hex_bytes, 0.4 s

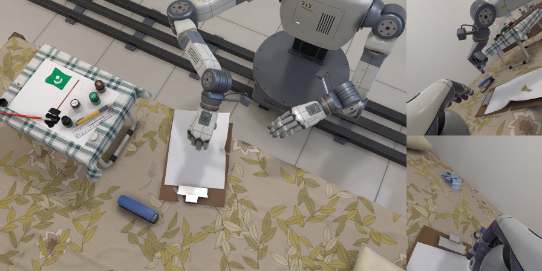R -16 1196 473, -9 97 -25, -33 -26 -91, 0, tips 21 44 81, 18 45 124, 6 44 75, -10 40 66, -22 39 60. L 245 1213 549, -53 82 -22, 75 57 32, 96, tips 15 12 123, 21 -106 124, 4 -107 126, -13 -107 121, -27 -101 104. Camera 1876, -2 92 39, 100 2 0

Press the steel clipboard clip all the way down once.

8077EA7EC800800800FFF800800800800800800800800800800800800800800800800800800800800800005800800800800800800800800800800800800800800800
